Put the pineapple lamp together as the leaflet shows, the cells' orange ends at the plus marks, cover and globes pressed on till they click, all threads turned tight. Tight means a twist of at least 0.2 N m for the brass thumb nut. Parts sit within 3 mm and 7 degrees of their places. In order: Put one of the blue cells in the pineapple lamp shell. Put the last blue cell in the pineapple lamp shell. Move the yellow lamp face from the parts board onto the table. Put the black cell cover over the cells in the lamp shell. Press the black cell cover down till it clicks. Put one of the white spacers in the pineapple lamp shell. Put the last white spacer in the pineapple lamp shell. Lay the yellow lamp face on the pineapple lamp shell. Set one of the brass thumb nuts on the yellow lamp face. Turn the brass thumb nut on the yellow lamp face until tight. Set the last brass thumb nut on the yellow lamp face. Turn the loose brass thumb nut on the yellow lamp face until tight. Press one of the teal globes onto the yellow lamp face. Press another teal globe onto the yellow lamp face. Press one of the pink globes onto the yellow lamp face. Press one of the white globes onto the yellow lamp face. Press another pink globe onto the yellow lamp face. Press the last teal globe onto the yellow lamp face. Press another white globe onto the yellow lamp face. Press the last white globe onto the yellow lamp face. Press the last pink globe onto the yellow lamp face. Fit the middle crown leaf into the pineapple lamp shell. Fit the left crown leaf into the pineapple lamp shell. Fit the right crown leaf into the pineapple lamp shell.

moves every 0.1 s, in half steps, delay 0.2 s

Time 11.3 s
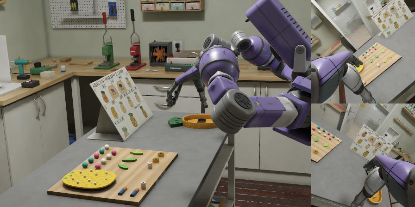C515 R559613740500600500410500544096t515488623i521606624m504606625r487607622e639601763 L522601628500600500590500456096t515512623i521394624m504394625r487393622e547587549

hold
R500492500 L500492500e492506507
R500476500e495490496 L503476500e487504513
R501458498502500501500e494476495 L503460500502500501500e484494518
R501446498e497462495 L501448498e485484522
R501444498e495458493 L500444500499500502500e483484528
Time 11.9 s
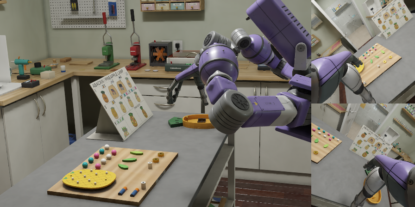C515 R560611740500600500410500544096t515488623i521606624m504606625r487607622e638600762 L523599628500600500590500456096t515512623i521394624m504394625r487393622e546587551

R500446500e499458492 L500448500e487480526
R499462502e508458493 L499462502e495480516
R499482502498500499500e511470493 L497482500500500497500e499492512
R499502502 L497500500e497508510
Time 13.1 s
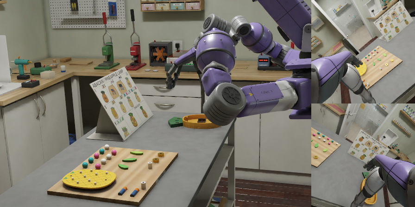C515 R559598740500600500410500544096t515488623i521606624m504606625r487607622e638588760 L522586627500600500590500456096t515512623i521394624m504394625r487393622e542584558

B514504543
B518505553
B521506562
B523507570
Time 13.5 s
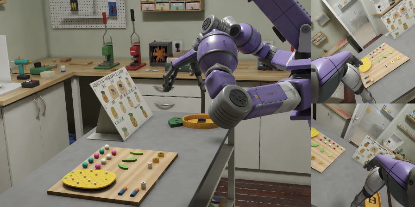C515 R545598732500600500406500535096t515488623i521606624m504606625r487607622e624588760 L519586616500600500594500465096t515512623i521394624m504394625r487393622e545584550

B524508575
B525509580
B527509583
B527509584
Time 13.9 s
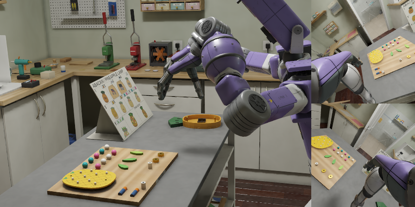C515 R520598714500600500402500518096t515488623i521606624m504606625r487607622e591588755 L515586596500600500598500482096t515512623i521394624m504394625r487393622e553584534

B526509581
B526509581
B525508578
B523507571
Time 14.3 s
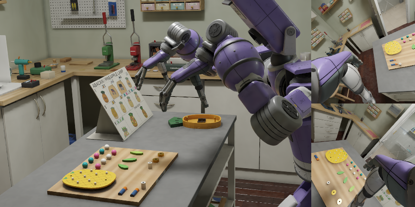C515 R491598680500600500400500491096t515488623i521606624m504606625r487607622e552588740 L517586564500600500600500509096t515512623i521394624m504394625r487393622e568584516

R500500500 B520507562
B517506554
B515505546
B511503535
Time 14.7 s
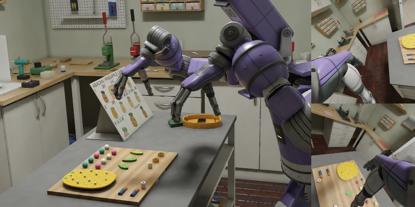C515 R476598652500600500404500474096t515488623i521606624m504606625r487607622e522588720 L522586544500600500596500526096t515512623i521394624m504394625r487393622e584584504

B508502524
B504501512
hold
hold
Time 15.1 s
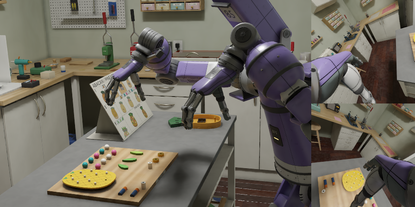C515 R470598634500600500407500463096t515488623i521606624m504606625r487607622e509588707 L528586531500600500593500537096t515512623i521394624m504394625r487393622e593584499

hold
hold
hold
hold
hold
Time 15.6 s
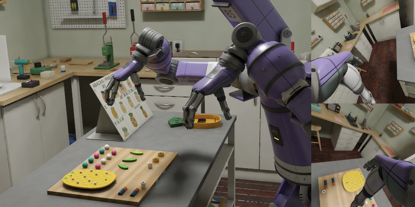C515 R470598634500600500407500463096t515488623i521606624m504606625r487607622e508588706 L528586531500600500593500537096t515512623i521394624m504394625r487393622e593584499

hold
Ri499500500m500490500r500497501
Ri497500500m500466493r500476499
Ri495500500m501446471r501442481
Ri495500500m502453457r502441455
Rm501475463r503465450
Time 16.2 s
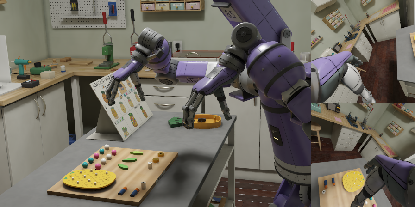C515 R470598634500600500407500463095t515488623i520606624m504591624r487598623e508588706 L528586531500600500593500537096t515512623i521394624m504394625r487393622e593584499

hold
Rm501498493r500501488
Rm501500495r500500495
Rm500500496r500500497
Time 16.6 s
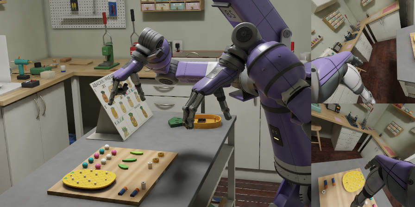C515 R470598634500600500407500463071t515488623i515605624m506543579r490540570e508588706 L528586531500600500593500537096t515512623i521394624m504394625r487393622e593584499

R502502497498500499500
R506506489494500495500
R509512479489500489500
R513518467482500481500e498508496
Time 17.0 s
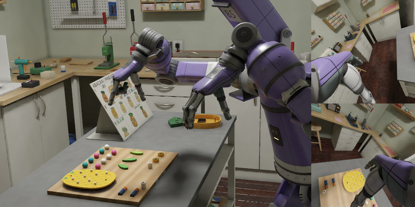C515 R470598633501600499407500463071t515488623i515605624m506543574r490540566e508588706 L528586531500600500593500537096t515512623i521394624m504394625r487393622e593584499

R522524456474500475500e500508497
R531526445468502467500e502512501
R538524439462506457500e500518497
R543520429457510448500e499522494
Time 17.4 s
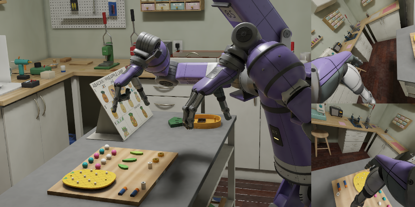C515 R474602625515598485408508462071t515488623i515605624m506543574r490540566e508590705 L528586531500600500593500537096t515512623i521394624m504394625r487393622e593584499

R547514425453514437500e501526496
R549504422449518426500e501528496
R546492422447524415500e502530497
R538478426446530404500e504534495
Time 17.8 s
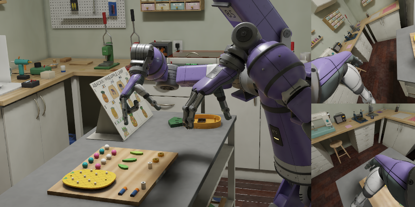C515 R485604609547576455413532463071t515488623i515605624m506543574r490540566e507594704 L528586531500600500593500537096t515512623i521394624m504394625r487393622e593583499

R520464432447536392500e507536498
R497460439450540379500e507540495
R467460451453544369500e509540495
R436470465456548359500e511542496
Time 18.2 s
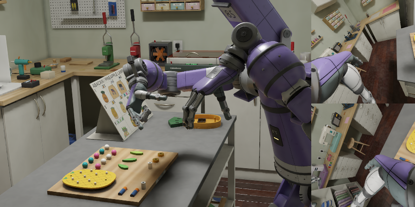C515 R492598595565521427436566461071t515488623i515605624m506543574r490540566e508600703 L528586531500600500593500537096t515512623i521394624m504394625r487393622e593584499

R406486480458550350500e512544497
R387510492460548344500e512544494
R385522501461544349500e512536491
R398524501460538357500e506528487
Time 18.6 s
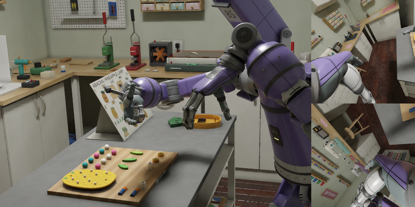C515 R475589587508443418510582443071t515488623i515605624m506543574r490540566e510609702 L528586531500600500593500537096t515512623i521394624m504394625r487393622e593584499

R422514492460530367500e499520482
R452502480462520381500e490510474
R479496468465512389500
R499504459472506394500
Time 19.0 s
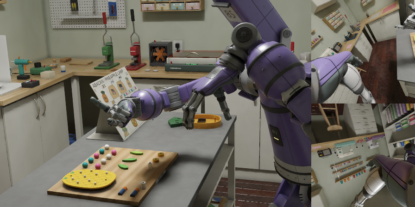C515 R453593587433454442552527419071t515488623i515605624m506543574r490540566e511615699 L528586531500600500593500537096t515512623i521394624m504394625r487393622e593584499

R519516454481502396500e483494466
R536532452488498396500e485494468
R546546457498496399500e486494469
R541558474507502401500
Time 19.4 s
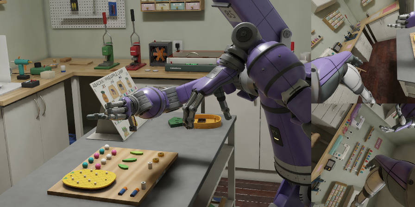C515 R453597579414505450547472416071t515488623i515605624m506543574r490540566e507614692 L528586531500600500593500537096t515512623i521394624m504394625r487393622e593584499

R524568501516510408500e491492483
R501574531524520417500e496494492
R482570555529524431500e498496499
R476564570530526440500e500498503
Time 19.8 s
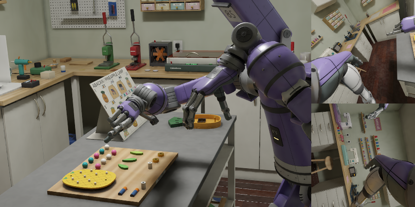C515 R460612576434561455516454413071t515488623i515605624m506543574r490540566e505613687 L528586531500600500593500537096t515512623i521394624m504394625r487393622e593584499

R479558575528524445500e501500506
R487550574526520451500e502500507
R498540567522516456500e501500506
R506532561519512459500e502500504
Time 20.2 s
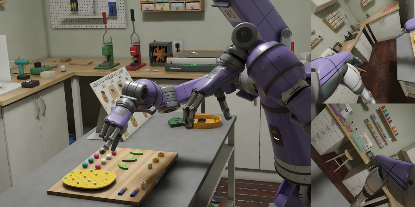C515 R457626591462590480484472405071t515488623i515605624m506543574r490540566e505613688 L528586531500600500593500537096t515512623i521394624m504394625r487393622e593584499

R510524551517510465500e500500503
R511518544516508470500e500498503
R513514536513506474500e500500500
R509506527508504481500
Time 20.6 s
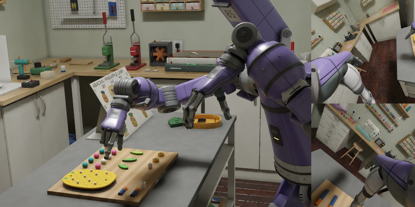C515 R460632603487599494471490405071t515488623i515605624m506543574r490540566e506613689 L528586531500600500593500537096t515512623i521394624m504394625r487393622e593584499

R508506519506502487500
R504502511
hold
R500500500
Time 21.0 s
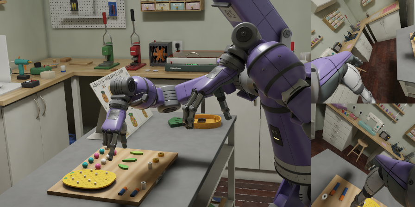C515 R462634609500600500468500405071t515488623i515605624m506543574r490540566e506613690 L528586531500600500593500537096t515512623i521394624m504394625r487393622e593584499

hold
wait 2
R500516500t500504501i500490502
R500536500t500510502i500484502
R500564500t500511501i500484501
